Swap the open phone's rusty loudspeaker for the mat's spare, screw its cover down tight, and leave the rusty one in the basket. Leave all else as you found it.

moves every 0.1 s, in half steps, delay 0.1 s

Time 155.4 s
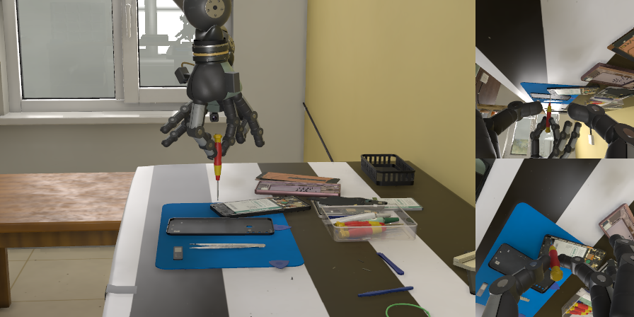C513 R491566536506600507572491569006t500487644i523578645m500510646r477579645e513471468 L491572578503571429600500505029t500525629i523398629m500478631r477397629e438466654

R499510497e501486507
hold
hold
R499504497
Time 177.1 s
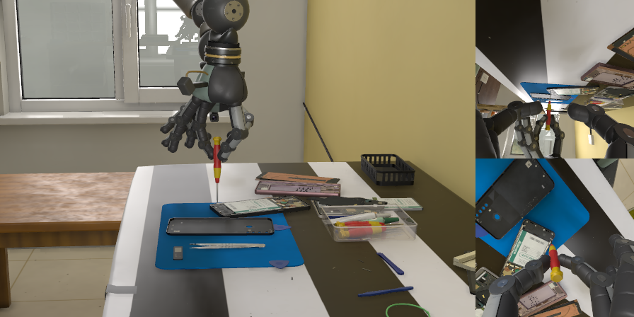C513 R491567537493600502413493549005t500487644i523578645m500510646r477578645e512454476 L491571578504571429600500505029t500525629i523398629m500478631r477397629e438466654

R497502497500386500500e493500521
R499504497500384500500e495512517
R499504497500384500500e495510517
R496502498498384499500e495514517
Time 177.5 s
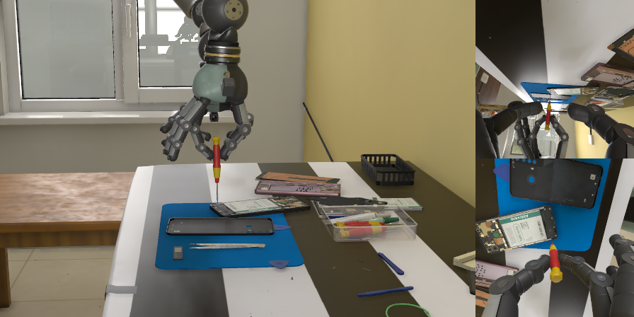C513 R491567537494600497406493466005t500487644i523578645m500510646r477578645e511452481 L491571578503571429600500505029t500525629i523398629m500478631r477397629e438466654

R496504498498384499500e496518514
R496504498500384500500e495514511
R497502497500386500500e496506509
R498502495500384500500e499512502
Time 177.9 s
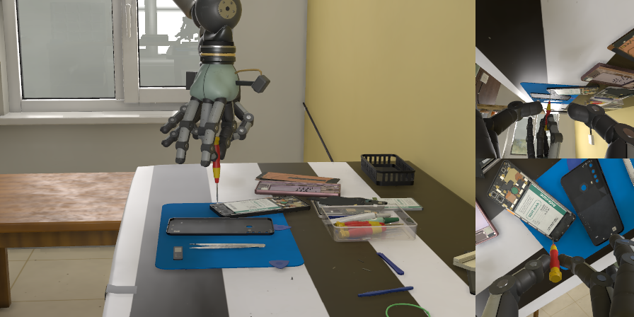C513 R490567537498600493464493407005t500487644i523578645m500510646r477578645e510454483 L491571579504571429600500505029t500525629i523398629m500478631r477397629e438466654

R497504497499382502500e504520495
R497504497500382500500e502516494
R498504495500384500500e502506494
R498504495500386500500e504502491
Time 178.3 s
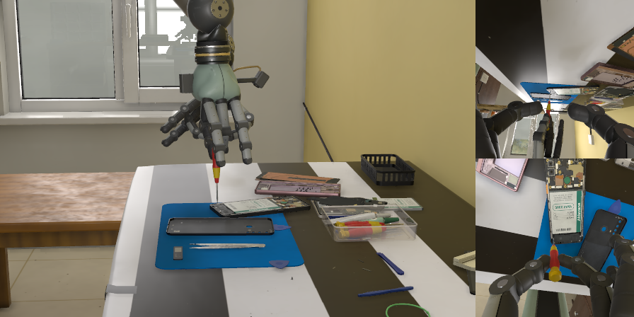C513 R490567537504600495548494412005t500487644i523578645m500510646r477578645e510456483 L491571578504571429600500505029t500525629i523398629m500478631r477397629e438466654

R500504496500384500500e505502487
R500504496499384502500
R500502496499390502500
R498498495500432500500
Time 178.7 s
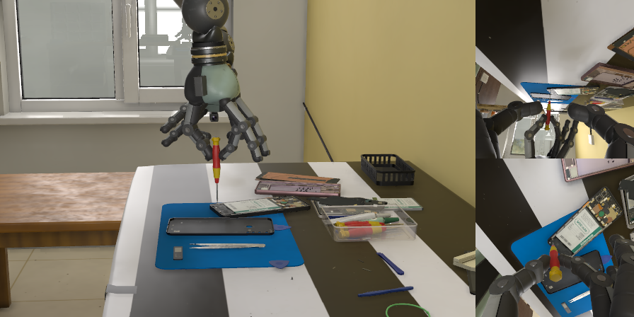C513 R491567536507600500598494479005t500487644i523578645m500510646r477578645e511454481 L491571578503571429600500505029t500525629i523398629m500478631r477397629e438466654

R497492497500484500500
R498490499500544500500
R498492499501592498500
R498496499501610498500
